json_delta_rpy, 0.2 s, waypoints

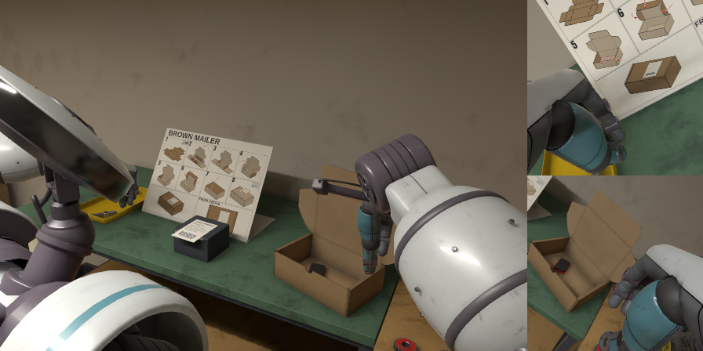R 556 -311 1086, 13 4 -99, 96 26 14, 36, tips 21 30 153, 30 86 155, 6 86 155. L 671 544 914, 2 -1 -100, -98 -18 -2, 1, tips 21 -48 153, 30 -70 155, 6 -68 154. Base. Camera -108 -527 1470, 77 53 -34, 58 -82 3

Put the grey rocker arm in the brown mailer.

{"right": {"position": {"x": 0.0, "y": -0.2, "z": -0.1}, "thumb": {"thumb_x": -0.2, "thumb_y": -0.1, "thumb_z": -0.1}, "index": {"index_x": 0.0, "index_y": 0.0, "index_z": 0.2}, "middle": {"middle_x": 0.0, "middle_y": -0.4, "middle_z": 0.3}}, "left": {"position": {"x": 0.0, "y": -0.1, "z": -0.1}, "rotation": {"roll": -0.1, "pitch": 0.0, "yaw": 0.0}, "grip": 0.00, "thumb": {"thumb_x": 0.0, "thumb_y": -5.2, "thumb_z": -1.2}, "index": {"index_x": 0.0, "index_y": 4.4, "index_z": -0.3}, "middle": {"middle_x": 0.0, "middle_y": 3.3, "middle_z": 0.1}}}
